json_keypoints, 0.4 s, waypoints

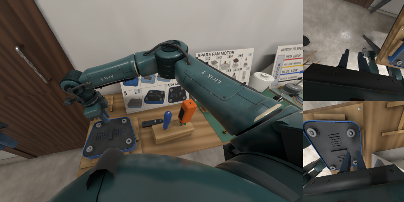R 430 81 108, -1 -15 -99, 100 -5 0, 17. L 399 402 144, 0 1 -100, -12 -99 -1, 27. Base. Head -19 46. Camera 106 -27 501, 66 -23 -72, -33 -94 0
{"right": {"points": [430.7, 98.5, 227.2, 411.3, 82.0, 108.4, 448.3, 80.1, 108.4]}, "left": {"points": [399.2, 401.7, 264.5, 395.8, 379.0, 144.3, 401.7, 425.9, 144.6]}, "base": [0.0, 0.0, 0.000], "head": [-0.338, 0.799]}

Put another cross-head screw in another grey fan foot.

{"right": {"points": [404.6, -76.7, 229.0, 384.6, -80.9, 109.4, 421.6, -83.0, 109.0]}, "left": {"points": [398.7, 401.5, 264.5, 395.4, 378.9, 144.4, 401.3, 425.8, 144.7]}, "base": [-0.3, -0.1, 0.000], "head": [-0.336, 0.798]}
